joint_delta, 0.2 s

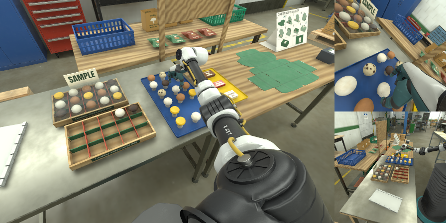R joints 42 43 55 48 -69 -26, 550 -587 924, 0 1 -100, 100 2 0, 42, tips 15 8 124, 15 85 126, 7 44 74, -10 40 66, -21 39 59. Torso joints 369. Base. Head -43 46. Camera 62 -62 1470, 49 -47 -73, -68 -73 1

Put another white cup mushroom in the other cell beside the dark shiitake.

R508500484500502486500t500500500m500500500r500500500l500500500 E501500
